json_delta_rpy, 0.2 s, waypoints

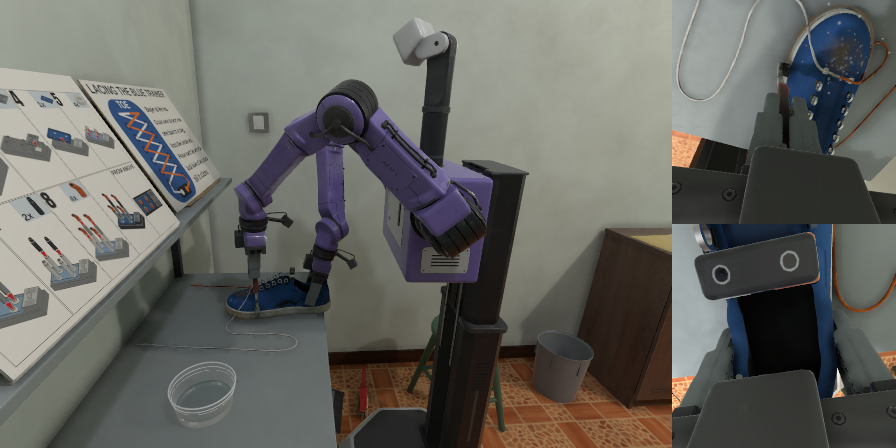R 350 -45 44, 29 2 -96, 7 -100 0, 72. L 493 38 155, 5 -7 -100, 27 -96 8, 9. Base. Camera 321 885 567, -4 -95 -31, -100 4 2

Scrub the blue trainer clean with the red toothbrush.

{"right": {"position": {"x": -0.1, "y": 0.6, "z": -6.8}, "rotation": {"roll": -0.1, "pitch": 0.3, "yaw": 1.0}, "grip": 0.67}, "left": {"position": {"x": 4.8, "y": 0.3, "z": -1.4}, "rotation": {"roll": -1.0, "pitch": -2.4, "yaw": -13.0}, "grip": 0.00}, "base": {"forward": 0.0, "left": -0.1, "turn_left": 0.0}}
